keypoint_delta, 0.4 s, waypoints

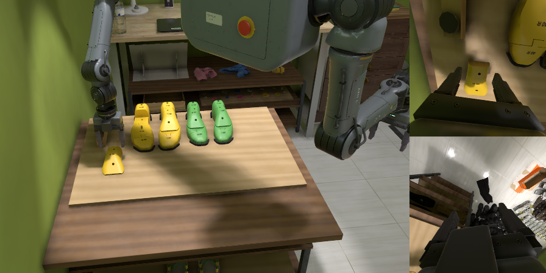R 602 730 1070, 0 100 0, 73 0 -68, 94. L -350 814 1186, 0 100 -1, 100 0 4, 70. Base. Camera 892, 0 55 83, 100 1 0

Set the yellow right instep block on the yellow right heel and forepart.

R500500500 L501548497501501502501501500 B500500500
